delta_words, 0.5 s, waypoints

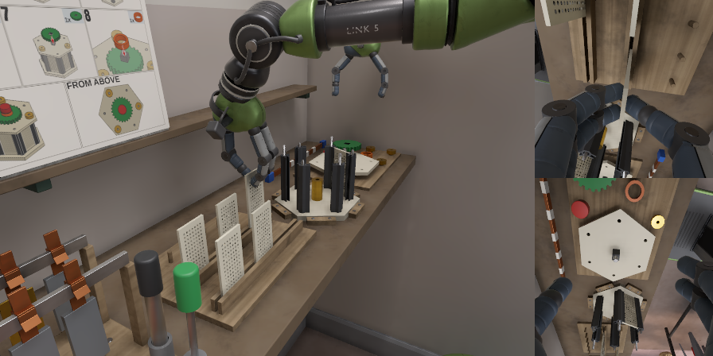R 232 148 981, -7 98 -20, 94 0 -33, 100, tips 0 -59 145, 12 58 147, -12 57 146. L -30 230 604, 17 98 10, -87 10 49, 0, tips 0 8 145, 12 -7 147, -12 -8 146. Base. Camera 351, -1 36 93, 100 3 0

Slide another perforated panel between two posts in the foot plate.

R right 0 open 1t500501500i500501500m500501500 L right 28 up 81 away 41 cw 15t500492496i500508497m500507498 B500500500
